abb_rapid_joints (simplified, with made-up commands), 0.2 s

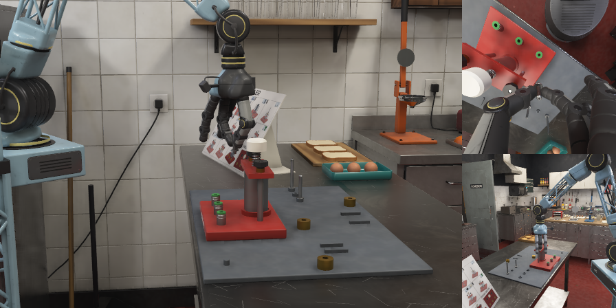R joints 55 16 16 117 -6 47 -123, 464 -365 201, 1 -1 -100, 6 100 -1, 5, tips 0 -16 175, 30 95 176, 0 13 178, -30 101 174. Torso joints 528. Base. Camera -505 -1506 465, 63 75 -20, 77 -64 0
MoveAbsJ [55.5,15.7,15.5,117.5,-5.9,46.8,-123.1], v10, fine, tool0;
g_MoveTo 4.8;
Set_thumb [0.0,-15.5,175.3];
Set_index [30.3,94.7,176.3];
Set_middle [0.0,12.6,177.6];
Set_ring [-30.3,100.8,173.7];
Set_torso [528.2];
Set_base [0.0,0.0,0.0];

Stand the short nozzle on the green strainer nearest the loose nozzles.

MoveAbsJ [58.4,12.7,14.7,121.7,-4.9,45.9,-127.2], v300, fine, tool0;
g_MoveTo 0.0;
Set_thumb [0.0,-7.4,172.3];
Set_index [30.3,94.7,176.4];
Set_middle [0.0,-0.3,171.7];
Set_ring [-30.3,96.6,175.4];
